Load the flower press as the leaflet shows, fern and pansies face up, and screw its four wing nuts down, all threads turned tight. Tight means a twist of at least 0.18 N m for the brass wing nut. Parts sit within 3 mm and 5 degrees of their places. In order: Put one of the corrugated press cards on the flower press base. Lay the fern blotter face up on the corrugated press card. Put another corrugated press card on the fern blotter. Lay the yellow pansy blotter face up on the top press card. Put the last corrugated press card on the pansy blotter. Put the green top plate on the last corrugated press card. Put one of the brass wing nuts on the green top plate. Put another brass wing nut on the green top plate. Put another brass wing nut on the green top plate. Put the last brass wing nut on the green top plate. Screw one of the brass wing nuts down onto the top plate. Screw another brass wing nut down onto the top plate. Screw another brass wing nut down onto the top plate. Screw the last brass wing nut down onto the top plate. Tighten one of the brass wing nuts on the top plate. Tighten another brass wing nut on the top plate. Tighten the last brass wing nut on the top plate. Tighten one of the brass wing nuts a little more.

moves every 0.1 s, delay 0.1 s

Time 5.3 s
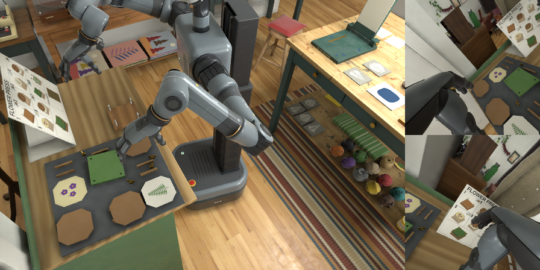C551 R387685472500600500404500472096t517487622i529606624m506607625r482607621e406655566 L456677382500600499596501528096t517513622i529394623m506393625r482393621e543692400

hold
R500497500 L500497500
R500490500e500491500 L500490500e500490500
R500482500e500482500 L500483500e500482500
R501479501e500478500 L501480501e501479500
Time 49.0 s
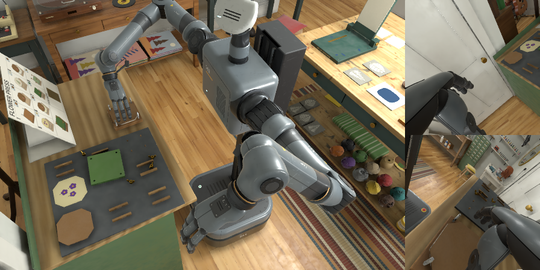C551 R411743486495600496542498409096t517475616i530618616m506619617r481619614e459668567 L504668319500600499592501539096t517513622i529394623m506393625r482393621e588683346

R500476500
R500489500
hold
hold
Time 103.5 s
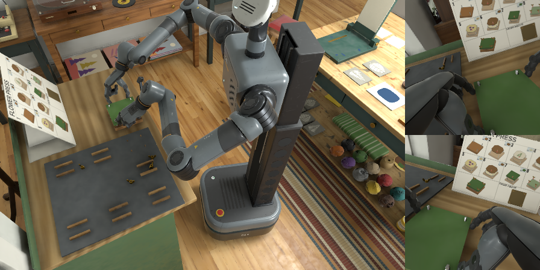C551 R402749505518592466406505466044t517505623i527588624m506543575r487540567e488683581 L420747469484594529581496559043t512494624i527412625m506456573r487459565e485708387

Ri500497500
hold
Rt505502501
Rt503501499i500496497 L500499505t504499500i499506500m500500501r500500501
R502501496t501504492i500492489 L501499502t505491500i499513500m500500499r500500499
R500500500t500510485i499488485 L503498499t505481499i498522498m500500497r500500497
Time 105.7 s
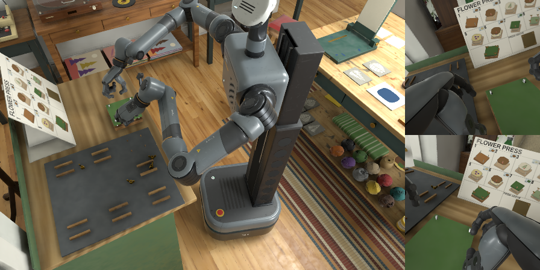C551 R404740499518593468409503458014t517525607i526567609m506544575r487540567e487681581 L422734461486595529584496554037t517490623i527418625m506456575r487459567e486705379

R518499434505484506500 L498490435493516497500e531476449
R517499434505484506500 L497490434493516497500e535475453
R518499436505485506500 L498490436493515498500e537475459
R518499437504485506500 L499490436493515498500e539473464
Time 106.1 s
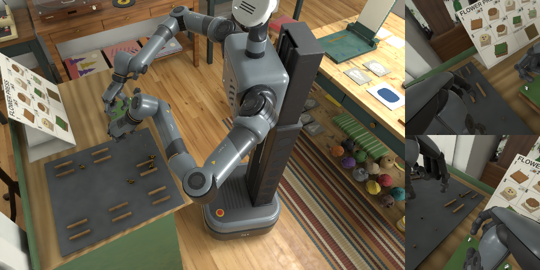C551 R411740471517596480422500438013t517525608i526567609m506544575r487540567e477687571 L421730433495598521594498534037t517490623i527418625m506456575r487459567e498696359

R518500436503485506500 L499490436493516499500e538472471
R518500436503484507500 L498490435493516500500e538472476
R518500436502484508500 L498491435493515500500e536472481
R518499437502485508500 L499491436492515501500
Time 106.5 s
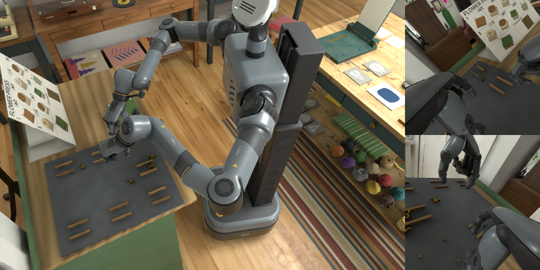C551 R418740444511599488438498421013t517525608i526567609m506544575r487540567e465692554 L421726405500599511599499511037t517490623i527418625m506456575r487459567e515684346

R519499437502485507500e484501450 L499491443493513501500
R519499437501485507500e487498448 L500492453494511500500
R518502438501484508500e491498447 L500495465496509500500
R516506443501485508500 L499497477497506500500
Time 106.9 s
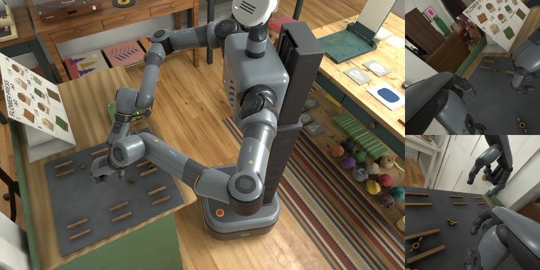C551 R426740417503600493458494409013t517525608i526567609m506544575r487540567e458692533 L420722382500600502600500493037t517490623i527418625m506456575r487459567e527674342

R511515460501490505500 L499498488
R506525480500496502500
R501525495
R500518501
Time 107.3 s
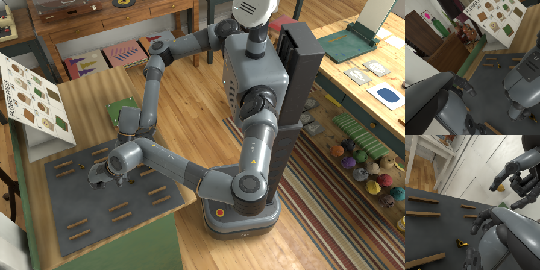C551 R430748402497600495470494405013t517525608i526567609m506544575r487540567e458694516 L420722377500600500599500489037t517490623i527418625m506456575r487459567e529672341

R499509502
R500503500
hold
hold
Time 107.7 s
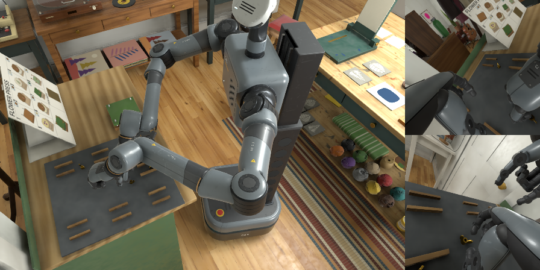C551 R429751402497600494470494405013t517525608i526567609m506544575r487540567e458697515 L420722377500600500599500489037t517490623i527418625m506456575r487459567e529672341

hold
hold
L500500501
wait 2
R500504496t500502500i500499500
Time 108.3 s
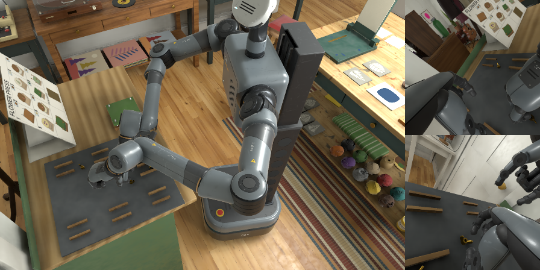C551 R429751402497600494470493405013t517525608i526567609m506544575r487540567e458697515 L420722378500600500599500490037t517490623i527418625m506456575r487459567e529672341

R500508492500501500500i500498499
R500512492i500499500
R500513495t500502499i500498499r500500499 L500500500
R500513497t500501500i500500501r500499500
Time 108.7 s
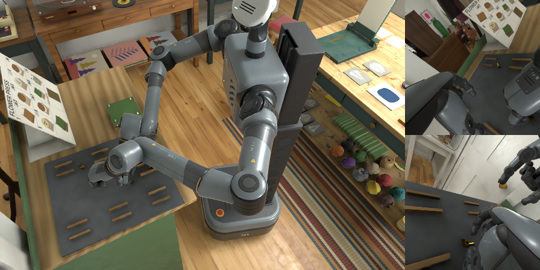C551 R429754400497600494469494405011t518527608i526565609m506544575r487540567e459699513 L420722378500600500599500490037t517490623i527418625m506456575r487459567e529672341

R500511499t500501499i500498499m500500499r500500499
R500509500t500499500i500501500m500499500r500500501
R500506501m500500501
R500503501500501500500t500499501m500500501
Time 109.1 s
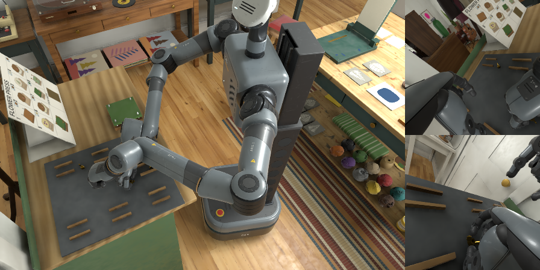C551 R429759399497600494469493405009t518528607i526564608m506544574r487540566e460701511 L420722378500600500599500490037t517490623i527418625m506456575r487459567e529672341

hold
hold
R501502500t500501501i500498500
Rt500504501i500496501
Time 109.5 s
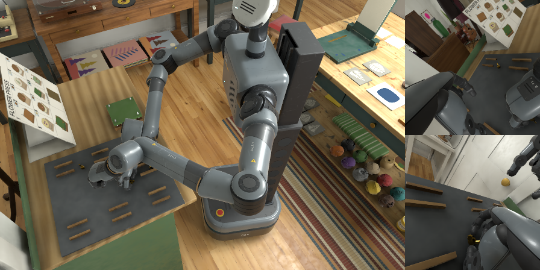C551 R429759399497600494468493405010t518528607i526566609m506544575r487540567e460701511 L420722378500600500599500490037t517490623i527418625m506456575r487459567e529672341

R500501500
Ri500495500
R500501500i500494499
hold
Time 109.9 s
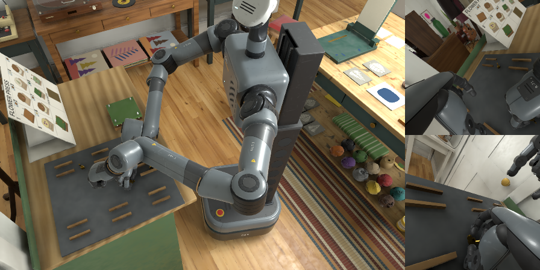C551 R429759399497600494468494405005t518531607i525562609m506544575r487540567e460701511 L420722378500600500599500489037t517490623i527418625m506456575r487459567e529672341

Rt500496500i500495500
R500500500t500499500i500499500m500500499r500500499
R500496500t500502498i500497498m500500498r500500498
R500490501t501507498i500496497m500500497r500500497
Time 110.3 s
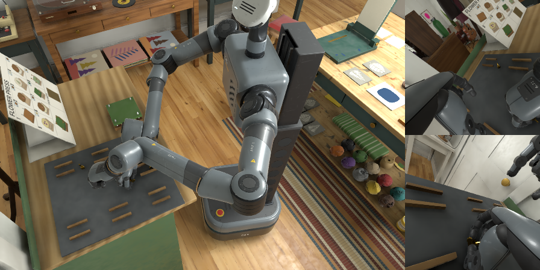C551 R429759399497600494468493405003t518531607i525557609m506544575r487540567e460701511 L420722378500600500599500490037t517490623i527418625m506456575r487459567e529672341

R500482501m500500497r500500497e496489503
R500474501m500500497r500500497e495485505
R498464506500498500500i500495498m500500497r500500497e493481509
R494460514500496500500t501506498m500500497r500500497e492478515
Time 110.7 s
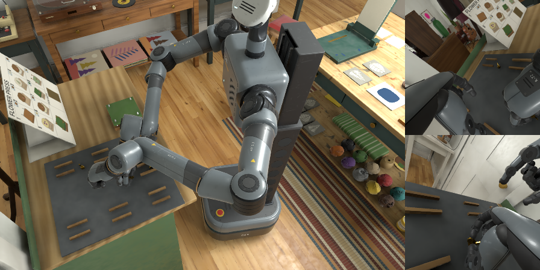C551 R429752399497600494468493405002t517532607i525557608m506544572r487540564e459697512 L420722378500600500599500490037t517490623i527418625m506456575r487459567e529672341

R488470529500487500500i499494498m500500497r500500497
R482486544500479500500t501507498i499493497m500500497r500500497
R479496553500475500500t502508497i500493496m500500497
R478499556500474500500m500500497r500501498
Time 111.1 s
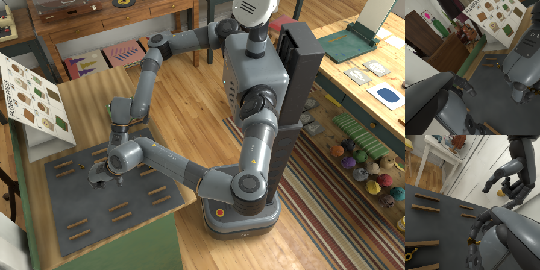C551 R425740411498600494485493401001t516532607i525556609m506544568r487540560e456690523 L420722377500600500599500490037t517490623i527418625m506456575r487459567e529672341

R477501556500474499500t502509496i499492495m500500497r500501498
R477501556500474499500
R478501556501474499500
R478501557501474500500t503509497m500501499r500501499
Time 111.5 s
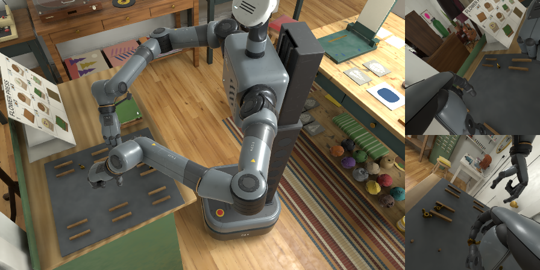C551 R415740434500600493523493403001t516533607i525556609m506544564r487541557e457690533 L420722378500600500599500489037t517490623i527418625m506456575r487459567e529672341

R478501557500474500500
R479501555501474499500
R483502543501478499500
R488503529501484499500e496493483
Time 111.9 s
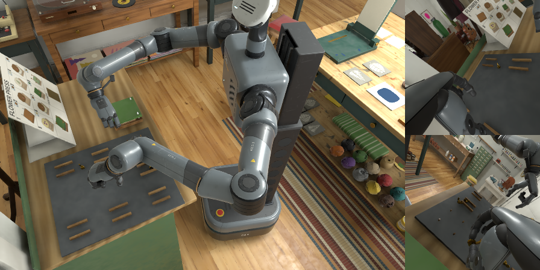C551 R406740458503600493557493418001t515533608i525556609m506545564r487542557e457689533 L420722378500600500599500490037t517490623i527418625m506456575r487459567e529672341

R493506518501491500500e497494490
R497508511
R499506506
hold
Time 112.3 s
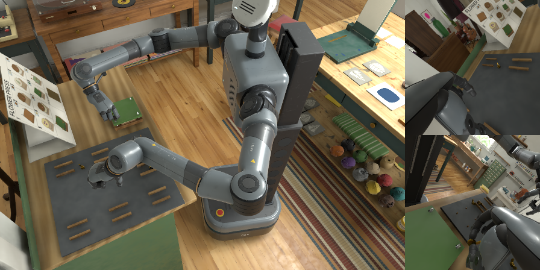C551 R403742467504600494569493428001t515533608i525556609m506545563r487542557e456688529 L420722377500600500599500490037t517490623i527418625m506456575r487459567e529672341

Rt504509496r500501500
R500500500
hold
R502503502
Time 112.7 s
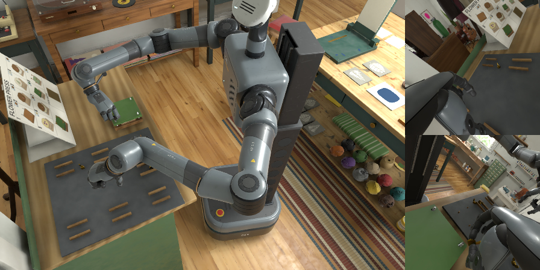C551 R403742468504600494569493428001t516533608i525556609m506545563r486543557e456688529 L420722378500600500599500490037t517490623i527418625m506456575r487459567e529672341

R505506504
R505508505
R504507503
R503505501
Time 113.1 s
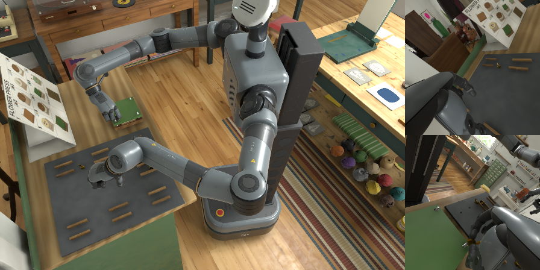C551 R404745469504600494569493428001t516533608i525556609m506545563r486543557e457689531 L420722378500600500599500490037t517490623i527418625m506456575r487459567e529672341

R501503499
R500503499
R500503499
R501502499
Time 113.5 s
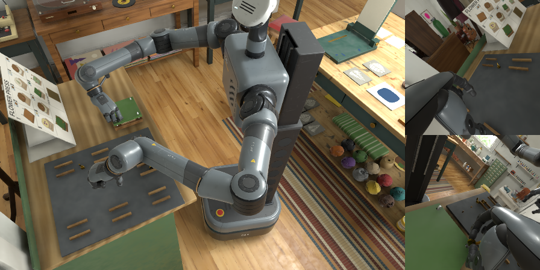C551 R405746469504600494569493428001t516533608i525556609m506545563r486543557e457690532 L420722378500600500599500490037t517490623i527418625m506456575r487459567e529672341

R501502499
R500503499
R500504500
hold
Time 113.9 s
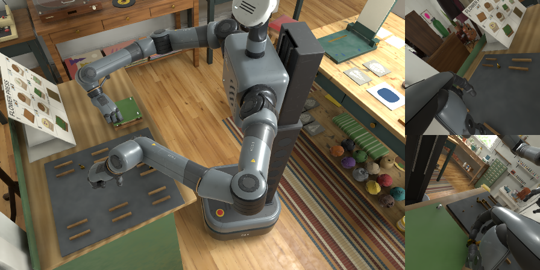C551 R405748469504600494569493428001t516533608i525556609m506545563r486543557e457691531 L420722378500600500599500490037t517490623i527418625m506456575r487459567e529672341

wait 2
Rt502505498i500496498
Rt501500500i500499500
Rt500499500i500501500
Rt500498500i500502500
Rt500497500i500503500
Rt500497500i500503500
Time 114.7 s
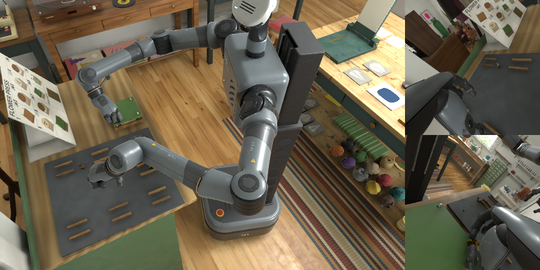C551 R405748469504600494569493428004t517531608i525558609m506545563r486543557e457691531 L420722378500600500599500490037t517490623i527418625m506456575r487459567e529672341

Rt500492501i501509500m500499504r500499504
Rt501495500m500500506r500498506
Rm500500506r500497507
Rt500500499m500500506r500498506
